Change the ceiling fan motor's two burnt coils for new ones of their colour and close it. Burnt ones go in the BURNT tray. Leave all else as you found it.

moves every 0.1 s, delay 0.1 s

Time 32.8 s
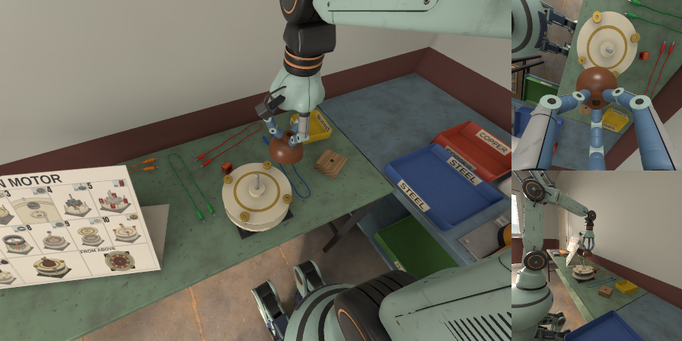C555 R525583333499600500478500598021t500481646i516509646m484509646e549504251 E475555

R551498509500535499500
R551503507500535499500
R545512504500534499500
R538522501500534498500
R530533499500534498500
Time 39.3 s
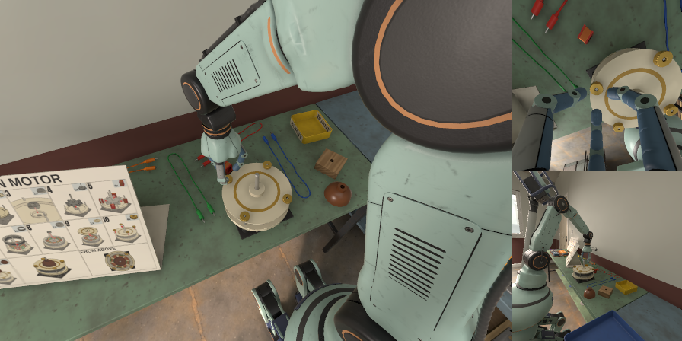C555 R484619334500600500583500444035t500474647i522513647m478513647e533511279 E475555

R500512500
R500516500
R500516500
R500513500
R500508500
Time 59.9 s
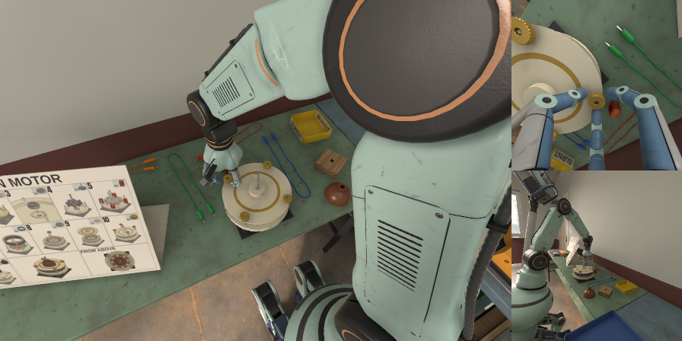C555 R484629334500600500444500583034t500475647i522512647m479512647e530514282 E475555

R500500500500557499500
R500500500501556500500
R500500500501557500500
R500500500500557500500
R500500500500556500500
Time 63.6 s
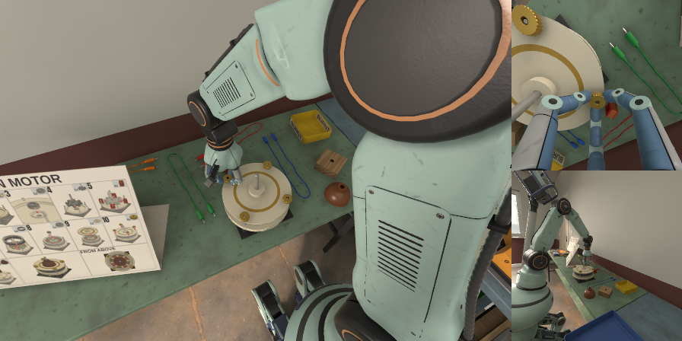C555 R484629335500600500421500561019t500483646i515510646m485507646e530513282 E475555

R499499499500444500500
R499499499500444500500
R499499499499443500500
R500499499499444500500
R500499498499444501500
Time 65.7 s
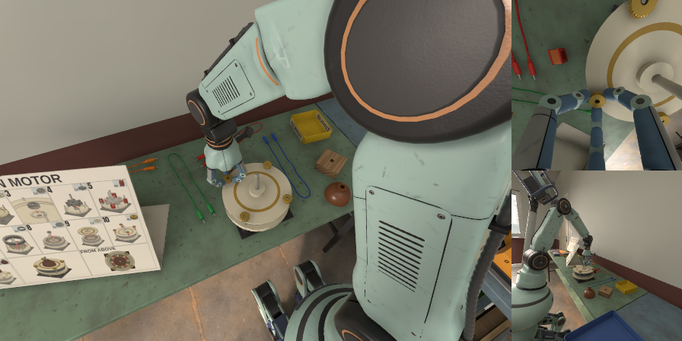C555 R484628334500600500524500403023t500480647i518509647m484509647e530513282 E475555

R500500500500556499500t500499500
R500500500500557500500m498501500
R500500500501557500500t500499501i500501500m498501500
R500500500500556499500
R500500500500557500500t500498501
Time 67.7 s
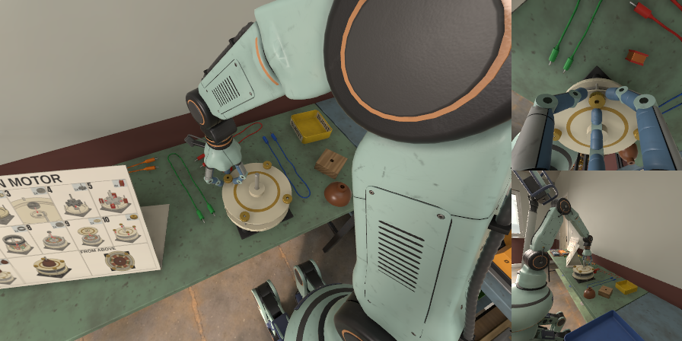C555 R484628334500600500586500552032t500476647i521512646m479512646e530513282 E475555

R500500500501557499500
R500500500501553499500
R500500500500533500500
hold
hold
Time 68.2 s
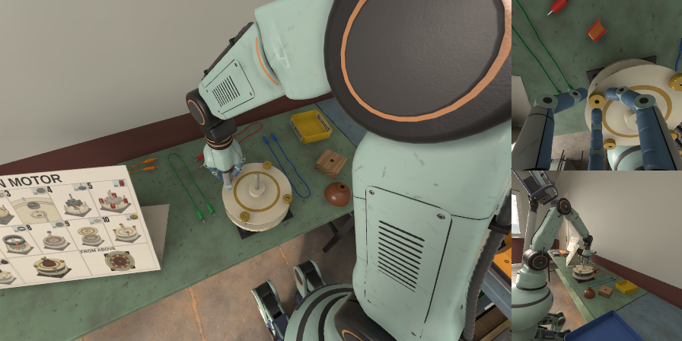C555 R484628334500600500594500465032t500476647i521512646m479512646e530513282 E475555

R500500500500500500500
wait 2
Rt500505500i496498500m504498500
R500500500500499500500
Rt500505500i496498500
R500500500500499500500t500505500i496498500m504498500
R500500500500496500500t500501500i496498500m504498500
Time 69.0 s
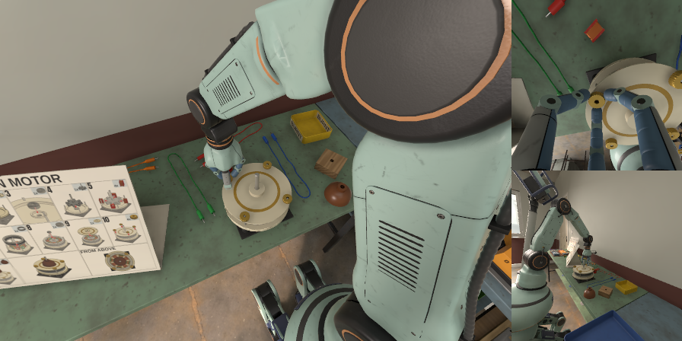C555 R484628335500600500592500462024t500480647i518510647m483510646e530513282 E475555

R500500499500489500500i496497500m499500500
R500500499500471500500t500505498i496497498m504498498
R500500500500453500500t500510495i490494494m511495494
R499500500500446500500t500513494i487491492m514493493
R499500500500444500500t500513494i486489491m515492492
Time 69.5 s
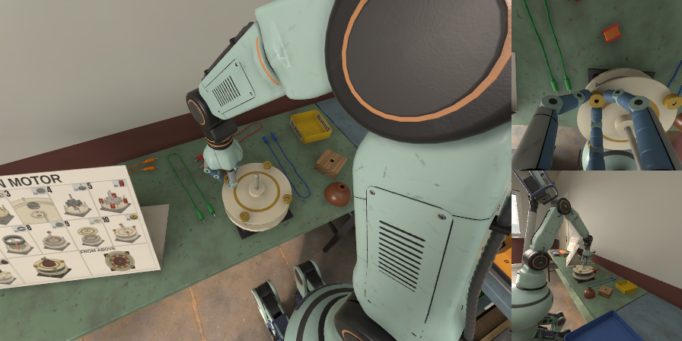C555 R484628334500600500600500504021t500482647i515510647m484509646e530513282 E475555

R500500500499443501500t500513494i485487490m516491491
R500500500499444501500t500513494i485486490m517490491
R500499500500444500500
R499499500500444500500i486486490
R499500500499443500500
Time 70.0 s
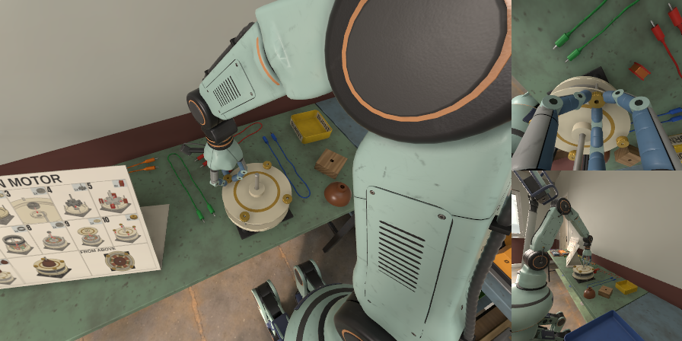C555 R484628334500600500546500589019t500483646i514511646m485509646e530513282 E475555

R500500500499443500500
R500499499500445501500
R499499499500443501500
R499500499499444500500
R500499499499443500500
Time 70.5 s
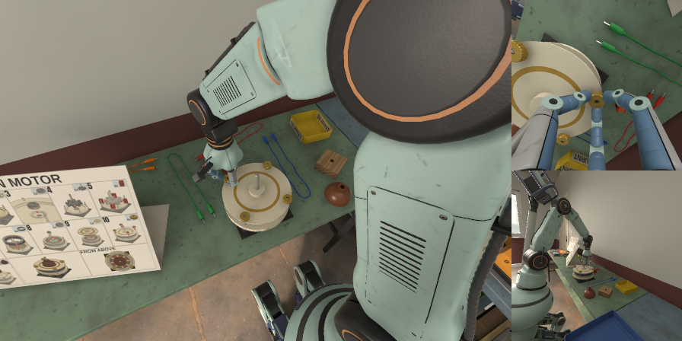C555 R484628334500600500445499583019t500483646i514510646m485509646e530513282 E475555

R500499499500444500500i487486491m516491491
R500500499500444500500
R500499499499444500500
R500499499499444500500
R500500499500444500500
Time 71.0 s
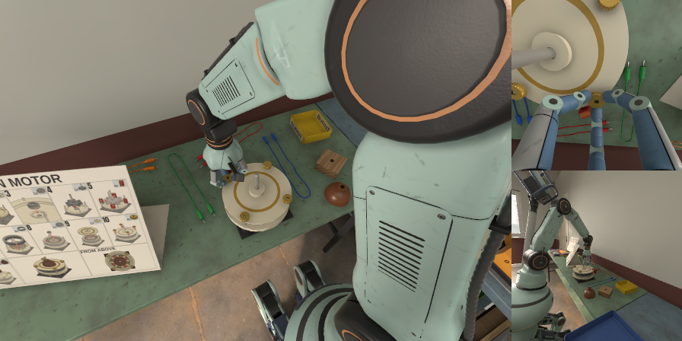C555 R484628334500600500400500492019t500482646i514510646m485509646e530513282 E475555

R500500499500444500500
R500500500499444500500
R501499500499444500500
R501499500500444501500
R500498500500444501500
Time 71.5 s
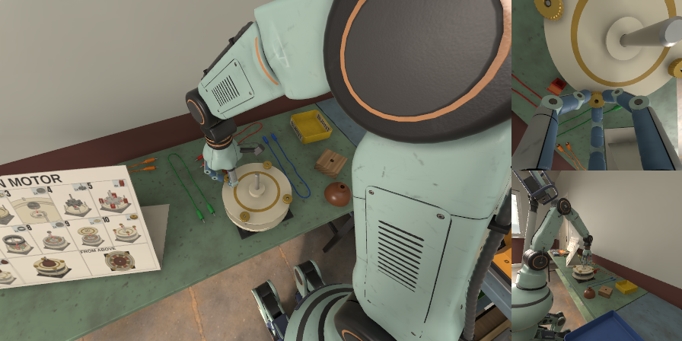C555 R484628334500600500459500409019t500482647i515509646m486509645e530513282 E475555

R500498500500443500500
R500498500500448500500
R500499500500468500500
Rt500515493i486487490m513491492
Rt500513494i488488492m511492494
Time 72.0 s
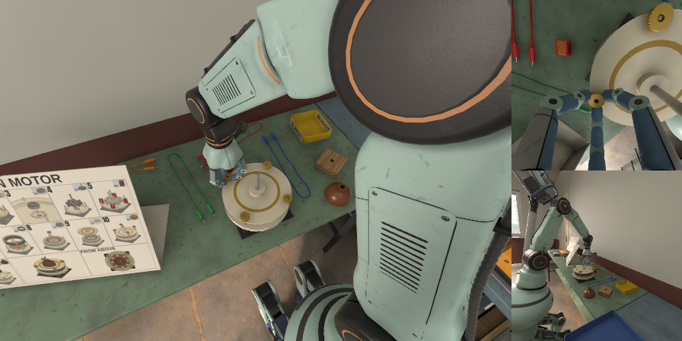C555 R484627334500600500547500412019t500482647i515508646m486509645e531513281 E475555

R500500500500500500500t500511495i491489494m508494496
Ri490490494
Rm508493496
R500499500
R500497500
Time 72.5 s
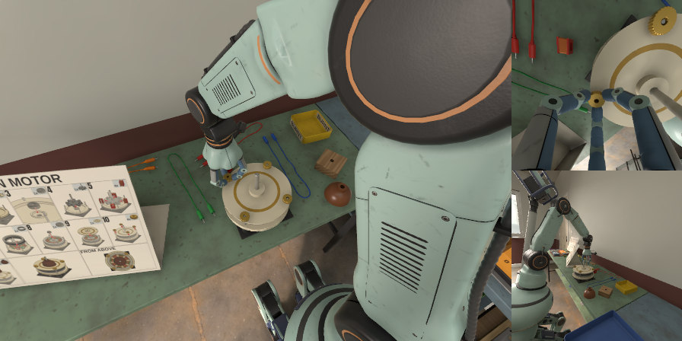C555 R484627334500600500549500413019t500482647i516508646m486509646e531513281 E475555

R500494500500501500500
R499489498500504500500
R497484494500510500500
R493480486500521500500
R490480479500531500500
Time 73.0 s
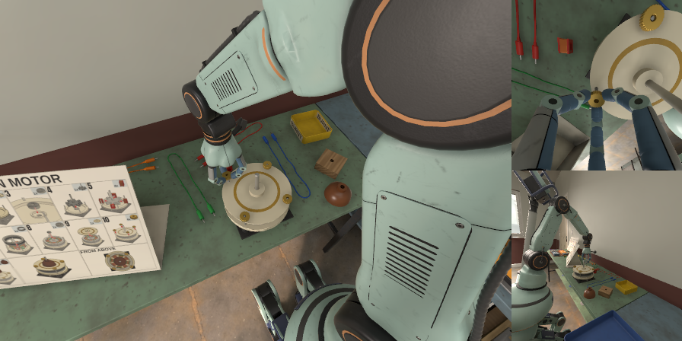C555 R483622333500600500542500409020t500481647i516508646m486509646e532512279 E475555

R486484472500541500500t500513494i487490492m509492494
R483489466500549500500t500514493i486489491m511491493
R483498465500553500500t500516493i484488490m513490492
R485507467500553500500
R487518472499553500500
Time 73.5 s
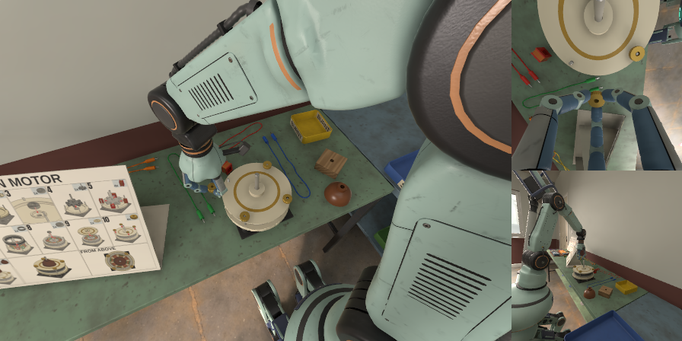C555 R475615317500600501464501407019t500482647i516508646m486508645e536509272 E475555

R489527478499554501500
R491535482500555501500
R492539484500554500500
R494539486500549500500
R495537489500542501500
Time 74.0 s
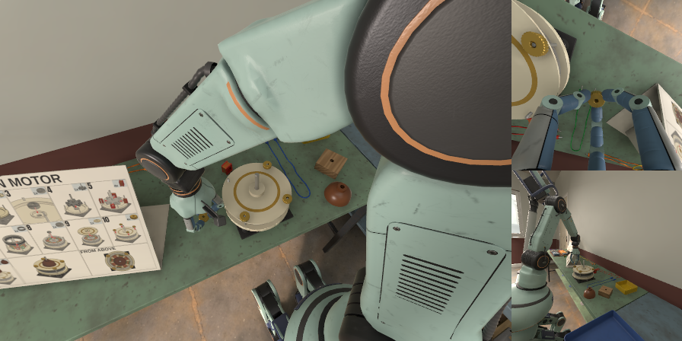C555 R469631305500600501402500482019t500482647i516508646m486508645e528512275 E475555

R496534491500533501500
R497529494500522500500m512490492
R499521497500511500500
R500515499t500514494i487489492m509491495
R501509500500501501500t500512495i490491494m506493497
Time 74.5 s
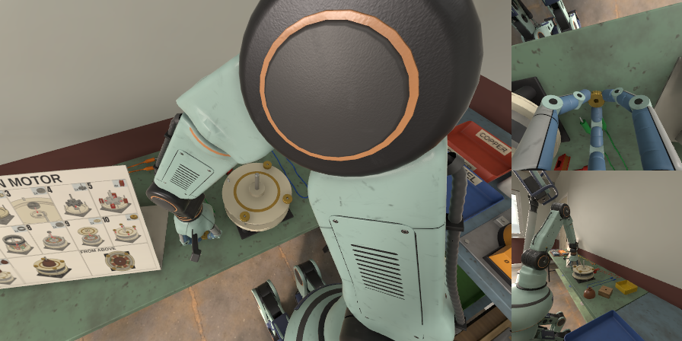C555 R467648301500600501406500534019t500481647i516508646m486508645e517517280 E475555

R500505500
Rt501513494
hold
hold
Rt500510496i492493496m506495497
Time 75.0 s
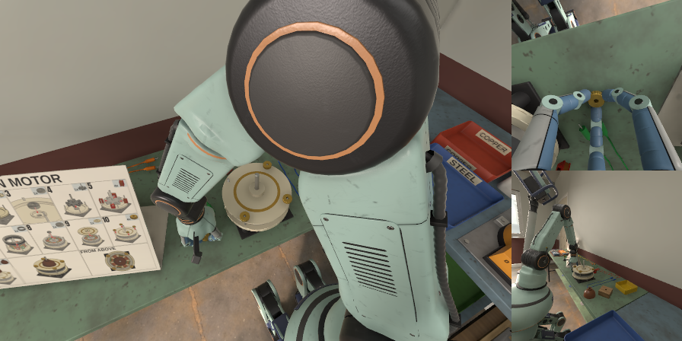C555 R467651301499600501406499535020t500481647i516508646m485508646e515518281 E475555

Rt500503499i497498499m502498499
Rt500499500i501500500m499500500
Rt500497500i503501500m497501500
Rt500495500i505502500m495502500
Rt500493499i507504500m493504500
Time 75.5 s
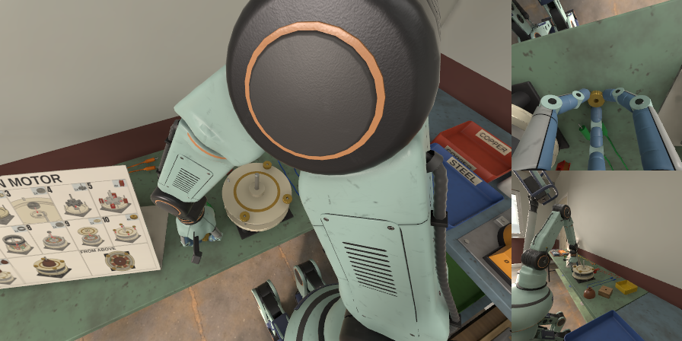C555 R467651301499600501406499534023t500479647i517509647m484509646e515518281 E475555

Rt500495499i504503500m495504500
hold
Rt500501500
R500498500t500501500
R500495500
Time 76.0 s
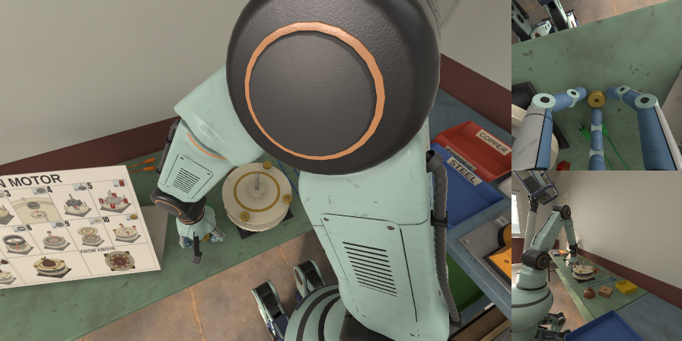C555 R467651301499600501406499534036t500473646i522513646m478513646e515518281 E475555

R501489500500504500500
R501483500500510500500
R501477500500521500500
R502472500500531500500
R503470501500542500500
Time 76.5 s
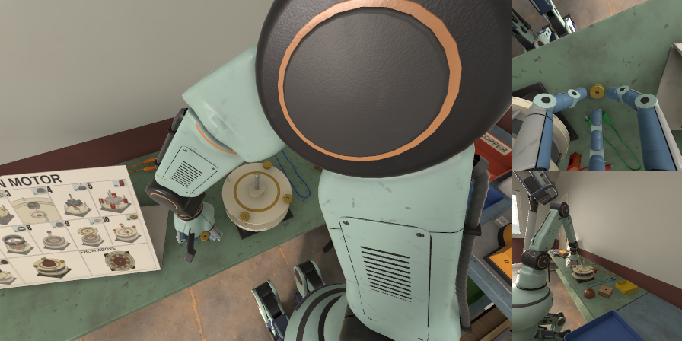C555 R467643301499600501413499550036t500474646i522513646m477513646e520515278 E475555

R503470501499550499500
R503471501499553499500
R504472501500554500500
R507474501500554500500
R510478502500555500500
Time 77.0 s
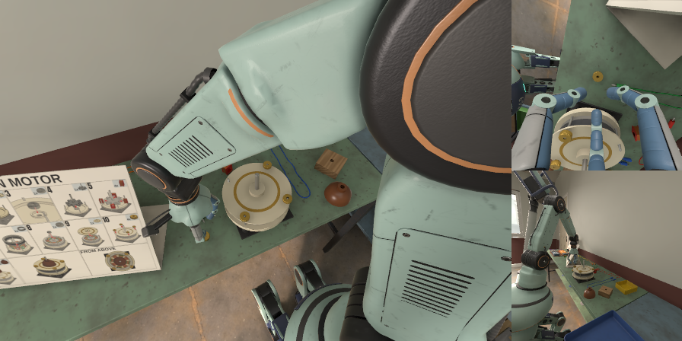C555 R469627301499600500486500599036t500474646i522513646m477513646e531510272 E475555

R516485503500554500500
R521491504500555499500
R526496504500554499500
R528499505500554500500
R529500505500554500500
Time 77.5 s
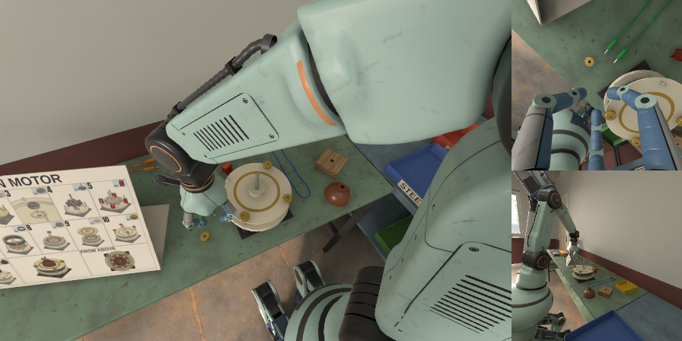C555 R479619303500600500579500562036t500474646i522513646m477513646e541507267 E475555

R529500505500554499500
R526500505500548499500
R522500504500540499500
R515500503501528499500
R509500501501518499500
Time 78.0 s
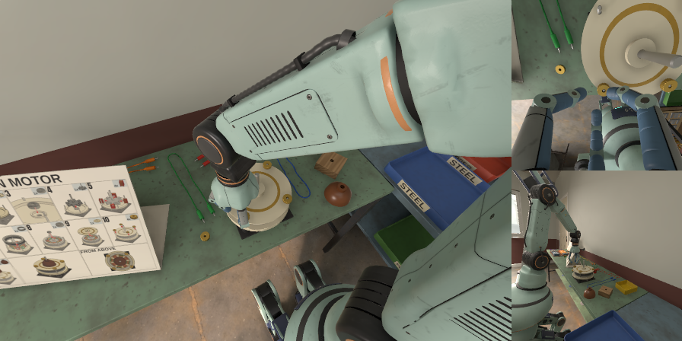C555 R494619305499600500596501473036t500474646i522513646m477513646e549505261 E475555

R504500501500508500500
R501500500500502500500
R500500500
hold
hold
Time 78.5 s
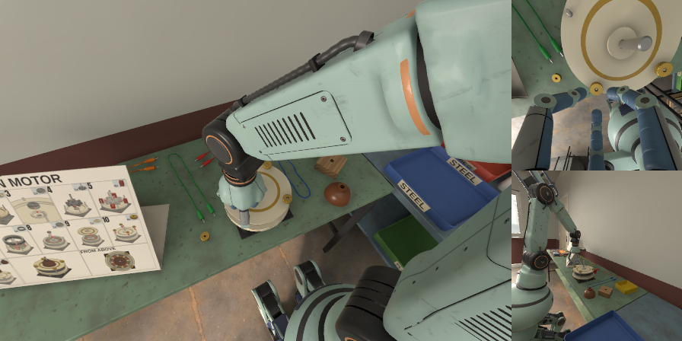C555 R496619306500600501591501458036t500474646i522513646m477513646e550505260 E475555

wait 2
R500503500
R500508500
R500513500
R499516500
R500516500
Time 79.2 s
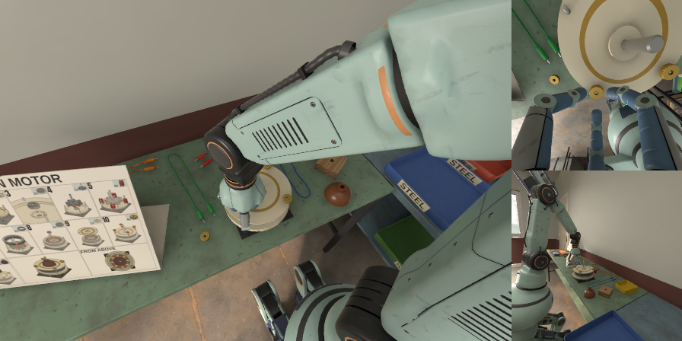C555 R496623306500600500591500458036t500474646i522513646m477513646e548505261 E475555

R500513500
R500509500
R500505500
R500502500
hold
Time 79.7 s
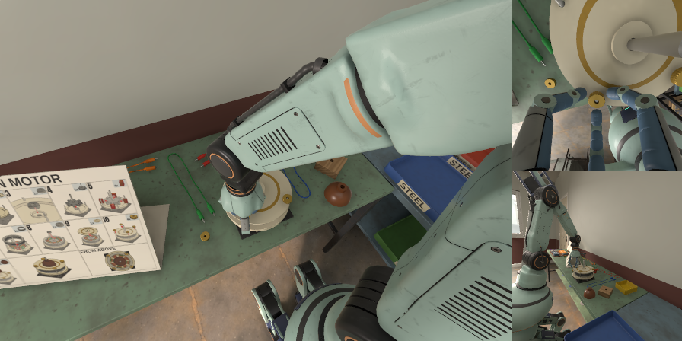C555 R496629306500600501591500458036t500474646i522513646m477513646e545506265 E475555

hold
Rt500505500i496498500m504498500
hold
R500500500500499500500i496498500
Rt500505500i496498500m504498500
Rt500505500i496498500m504498500
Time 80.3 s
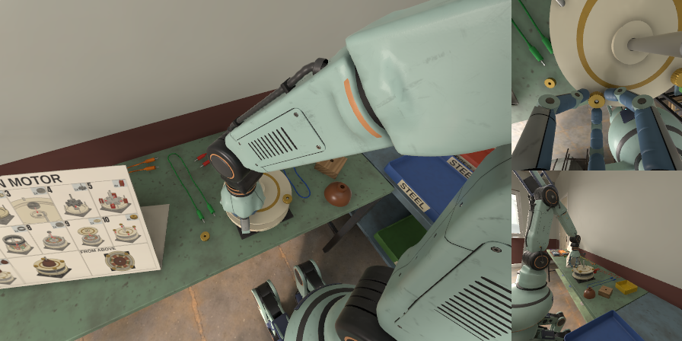C555 R496629306500600501591501458027t500479646i519511647m481511646e545506265 E475555

R500500500500497500500t500502500i496498500m504498500
R500500500500488500500t500499500i498499500m504498500
R500500500500476500500t500505498i496497498m504498498
R500500500500461500500t500513495i487492493m513493493
R500500500500450500500t500516493i482489489m518491490
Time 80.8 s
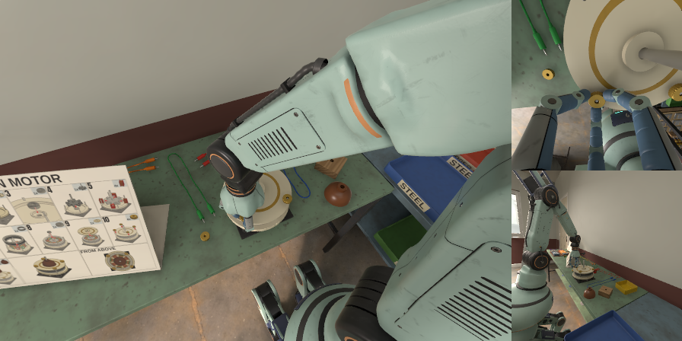C555 R496629306500600501599500484021t500481647i516510647m483508647e545506265 E475555

R500500500500444500500i482488489m518491490
R500500500500443500500t500515492i480487487m521491488
R500500500499443500500t500517491i478485485m523490486
R500500501499444500500t500518490m524490485
R500500501500444500500i477485485
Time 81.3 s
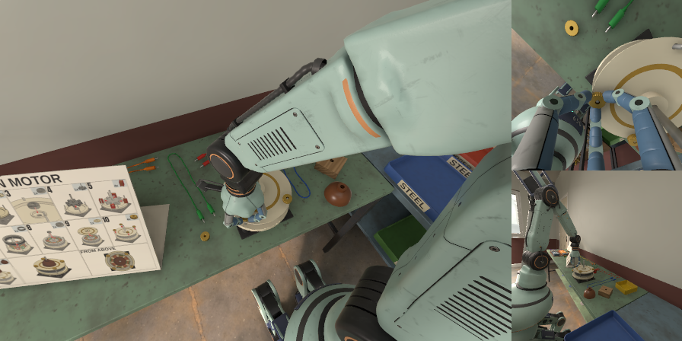C555 R496629306500600500563500578018t500484646i515510646m484507646e544506265 E475555

R500500501500443500500i478485485
R500500501500443500500
R500500501500443500500m524491486
R499499500500443501500
R499500500500443500500
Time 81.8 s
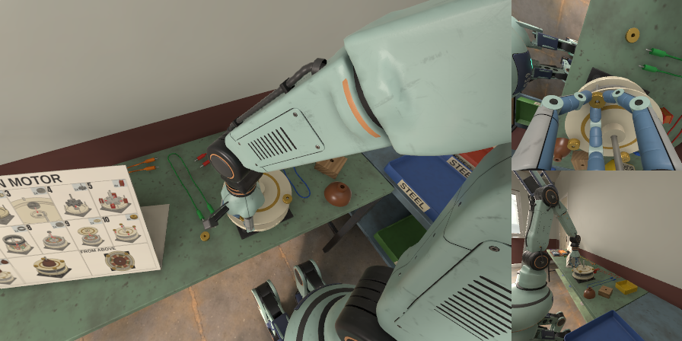C555 R496629306500600500462500592018t500484646i514510646m484507646e544506265 E475555

R499500501500443500500t500517491i478484485m525492486
R499500500500444500500
R499500500500444500500
R499500500500443500500
R499500500500443500500
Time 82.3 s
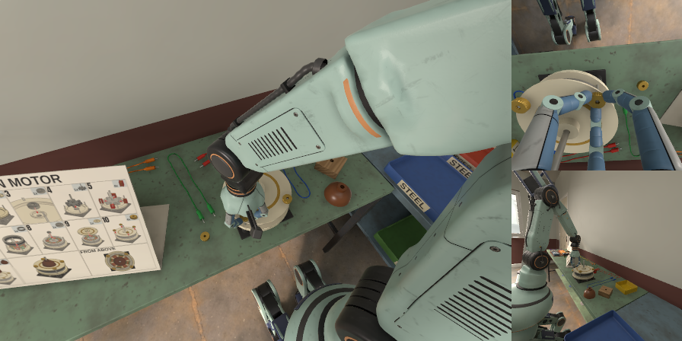C555 R496629306500600500401500511018t500484646i515510646m485507646e544506265 E475555

R499500499500443500500
R499500499500444500500m525493486
R500500499500444500500
R500500499500442500500
R500500499500443500500
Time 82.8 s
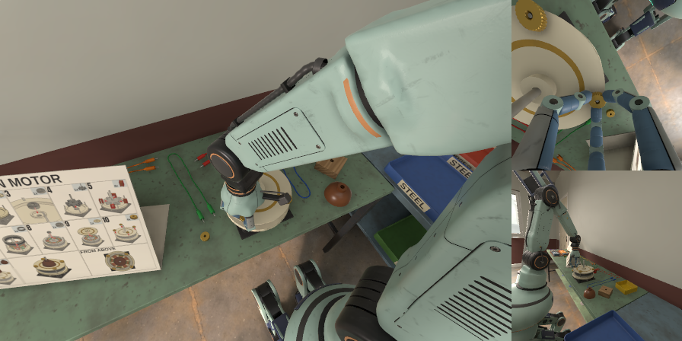C555 R496629306500600501443500418018t500484646i515510646m485508646e544506265 E475555

R500500499500443500500
R500500499500444500500
R501500499500444500500
R501500499500447500500
R501500499500467500500
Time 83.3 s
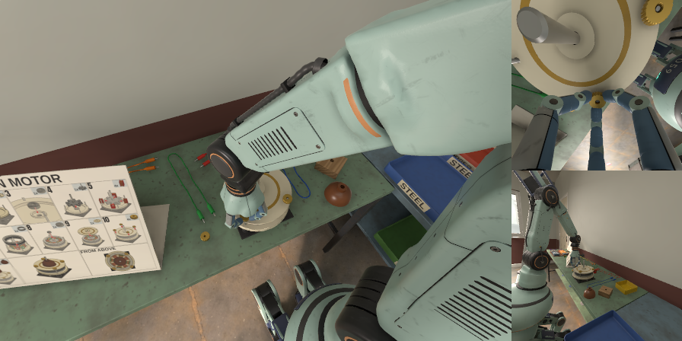C555 R496629306499600501544501410018t500484646i515509646m485508646e545506265 E475555

R501500500500488500500
hold
hold
Rt500513493i482489489m518493490
R501501500500505500500t500505498i494496497m507498497
R501501500500525500500t500499500i501500500m499501500
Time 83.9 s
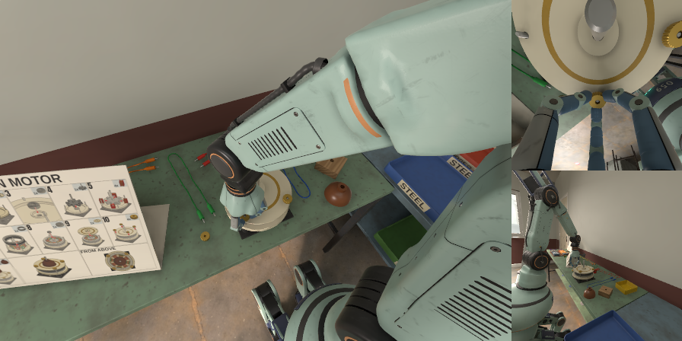C555 R496629306499600501561501421018t500484646i515510646m485508646e545506265 E475555

R501501500500546500500t500497500i502501500m497502500
R501501500500555500500t500495500i504503500m496502500
R501500500499557500500t500494500i504503500m495503500
R500500500499557500500
R500500500500557499500i502501500
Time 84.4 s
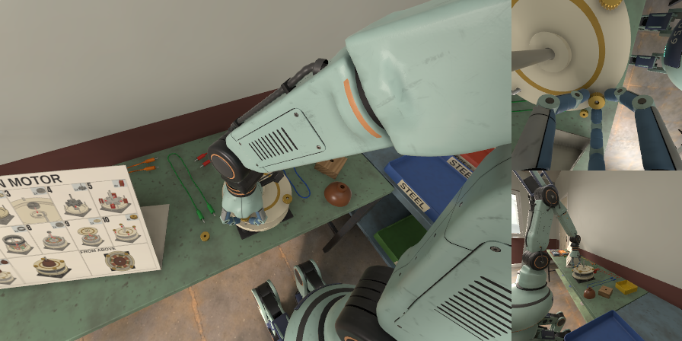C555 R496629306499600500487500401028t500478646i519512646m481511646e544506265 E475555

R500500500500557499500m499501501
R500500500500557500500
R500500500500558500500
R500500500500557500500
R499500500500557500500
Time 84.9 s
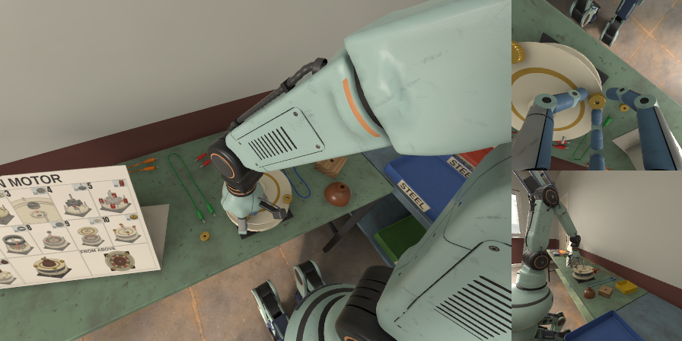C555 R496629306500600500407500464034t500475646i521513646m478512647e544506265 E475555

R500500500500558500500
R500500500500556500500
R500500500500556500500
R500500500500557500500
R500500500500557500500
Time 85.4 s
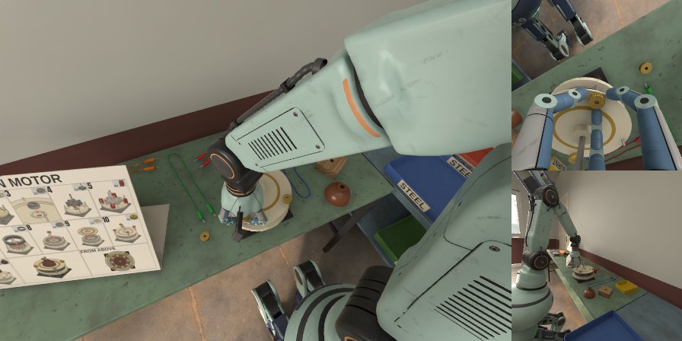C555 R496629306499600500424499565034t500475646i521513646m478512647e544506265 E475555

R500500500500558500500
R500500500500557500500
R500500500500557500500
R500500500500556500500
R500500500500557500500
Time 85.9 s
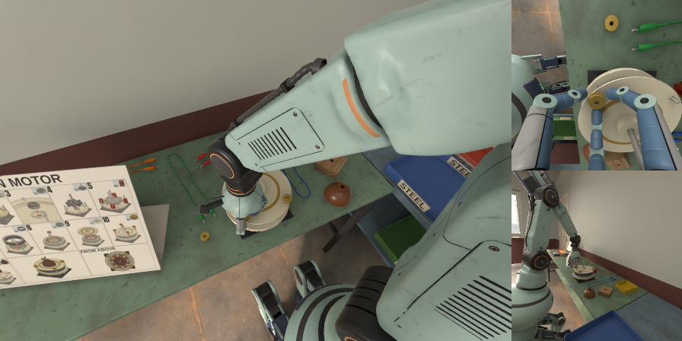C555 R496629306500600500522500598034t500475646i521513646m478512647e544506265 E475555

R500500500500557500500
R500500500500557500500
R500500500500557500500
R500500500500558500500
R500500500500553500500
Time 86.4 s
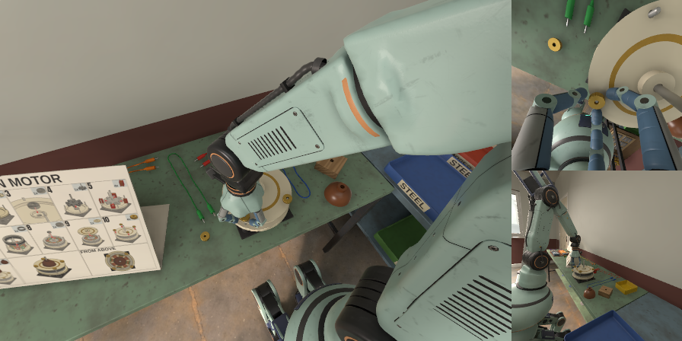C555 R496629306499600500596501527034t500475646i521513646m478512647e544506265 E475555

R500500500500533500500
hold
hold
hold
Rt500504500i496497500m505497500
hold
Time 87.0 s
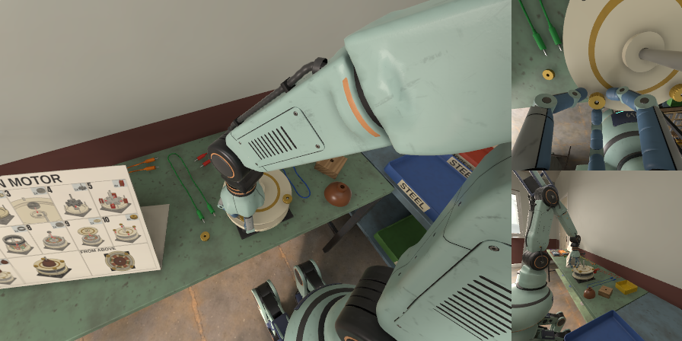C555 R496629306499600500597501476034t500475646i521513646m478512647e544506265 E475555

Rt500504500m505497500
R500500500500499500500t500504500i496498500m505497499
R500500500500495500500t500504500i496498500m501499499
R500500500500489500500t500504500i496498500
R500500500500472500500t500501500i498499499m503499499
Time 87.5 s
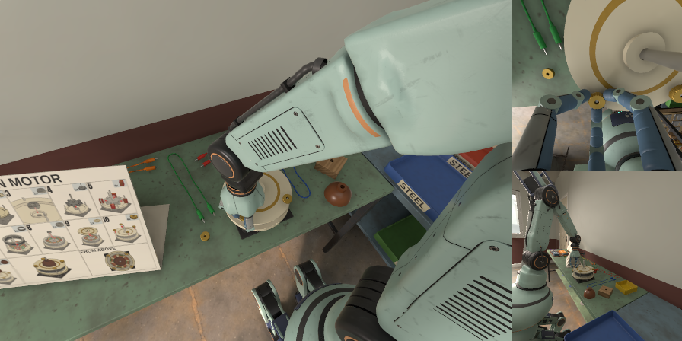C555 R496629306499600500598501480023t500481646i517510647m483510647e544506265 E475555

R500500500500454500500t500505498i492495496m510495496
R500500500500445500500t500510495i487490492m516492492
R500500500500443500500t500514493i483488490m519490490
R500500500500444500500i484488490
R500499500500443500500
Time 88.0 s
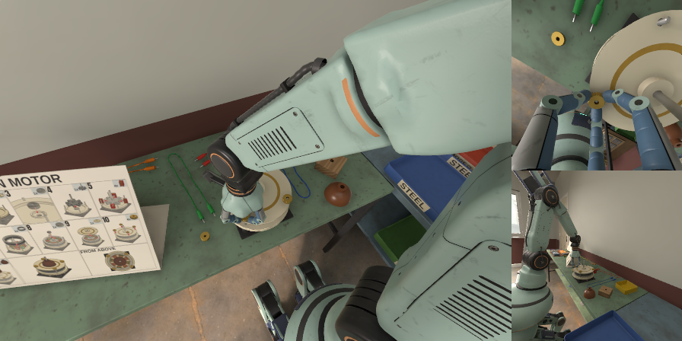C555 R496629306500600500582500557019t500482646i515510646m485509646e544506265 E475555

R500499500500444500500
R499499500500444500500i485488490
R500499499500443500500
R500499499500444500500
R500499500499444500500
